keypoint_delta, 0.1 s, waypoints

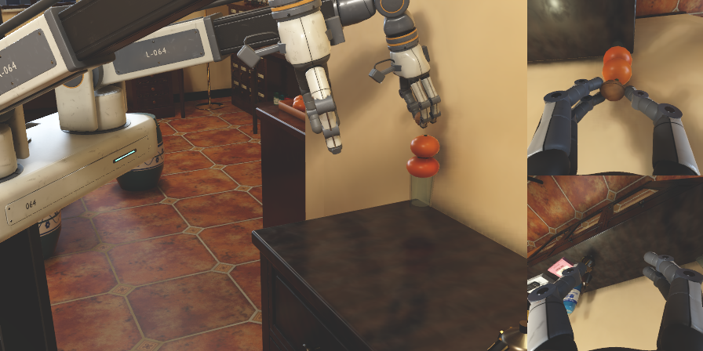R 77 215 782, 26 97 1, -2 0 100, 81, tips 0 -50 145, 12 48 147, -12 49 147. L 309 320 1251, 30 95 8, -27 0 96, 26, tips 0 21 145, 12 -24 146, -12 -21 146. Camera 522, -1 33 94, 100 2 0

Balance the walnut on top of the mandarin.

R499500498502502499502499508t500500500i500500500m500501500 L509520508505499487498499513t500496499i500503499m500503499
